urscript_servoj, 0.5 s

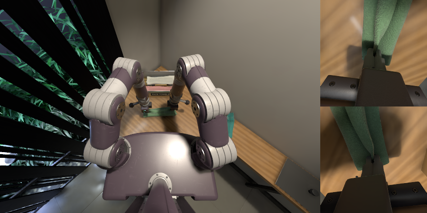R joints -16 51 27 95 -1 6 -76, 403 -94 835, 1 0 -100, 100 4 1, 5. L joints -15 42 42 89 0 6 -73, 387 105 835, 1 0 -100, -100 -4 -1, 5. Torso joints 801. Base. Head 0 63. Camera 6 0 1657, 45 0 -89, 0 -100 0
servoj([-0.2722, 0.8856, 0.4760, 1.6645, -0.0094, 0.1023, -1.3333]) # right
rq_move(243) # right
servoj([-0.2533, 0.7354, 0.7342, 1.5534, 0.0004, 0.1106, -1.2747]) # left
rq_move(242) # left
set_torso([0.801])
set_base([0.000, 0.000, 0.0000])
set_head([0.0025, 1.0985])

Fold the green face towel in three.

servoj([-0.2728, 0.8850, 0.4764, 1.6653, -0.0063, 0.1027, -1.3358]) # right
rq_move(183) # right
servoj([-0.2532, 0.7378, 0.7343, 1.5518, 0.0034, 0.1106, -1.2779]) # left
rq_move(183) # left
